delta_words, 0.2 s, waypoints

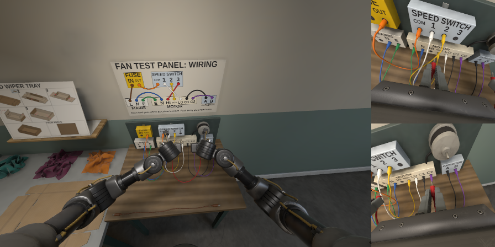R 77 586 484, -6 71 70, 100 0 8, 11. L -84 593 481, -5 71 70, 100 0 7, 10. Base. Head 0 40. Camera 1641, 0 65 76, 100 0 0

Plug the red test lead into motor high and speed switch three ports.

R right 1 up 4 near 5 tipaway 1 close 10 L up 3 near 5 tipaway 0 close 10 B502500501
